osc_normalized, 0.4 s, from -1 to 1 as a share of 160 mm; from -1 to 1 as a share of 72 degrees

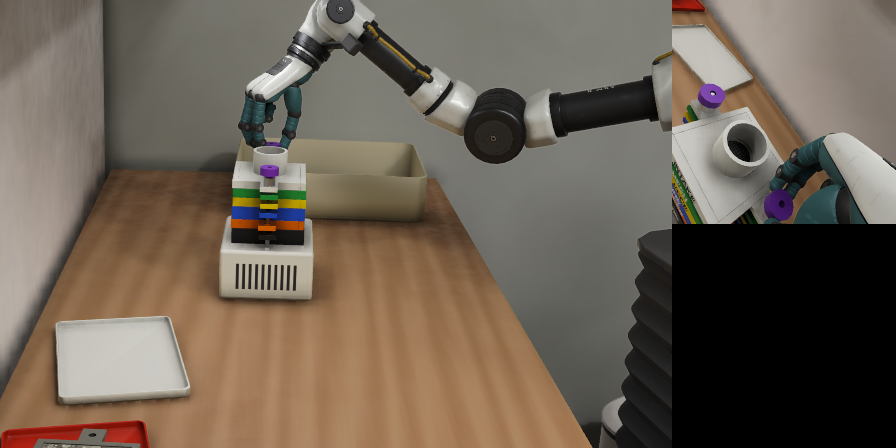R 640 -448 207, 0 -1 -100, 96 28 0, 22, tips 15 28 124, 24 65 126, 7 66 125, -10 40 66, -21 39 59. Base. Camera 948 1263 623, -23 -93 -30, -97 22 5

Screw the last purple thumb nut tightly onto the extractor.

[0.001, 0.010, 0.003, -0.001, -0.001, -0.607, 0.92, 0.014, 0.106, -0.042, -0.007, -0.059, -0.021, -0.006, -0.061, -0.027, 0.001, 0.000, -0.032, 0.002, 0.006, -0.017, 0.000, 0.000, 0.000]
